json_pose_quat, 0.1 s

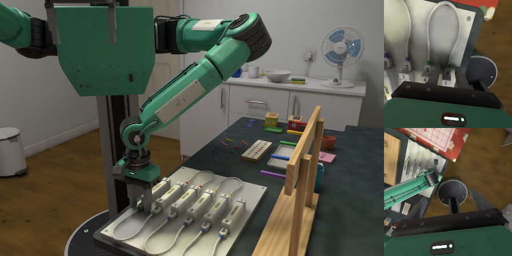R 501 -3 1220, 0 0 -100, 0 -100 0, 110. L 512 93 787, 1 0 -100, -60 -80 -1, 38. Camera 1241 130 1265, -93 13 -34, 14 99 0
{"right": {"position": [0.501, -0.003, 1.220], "rotation": [0.000, 1.000, 0.000, -0.001], "gripper": 0.110}, "left": {"position": [0.512, 0.093, 0.787], "rotation": [0.003, -0.949, 0.315, -0.004], "gripper": 0.038}}

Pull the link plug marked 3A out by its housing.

{"left": {"position": [0.511, 0.092, 0.787], "gripper": 0.000}}
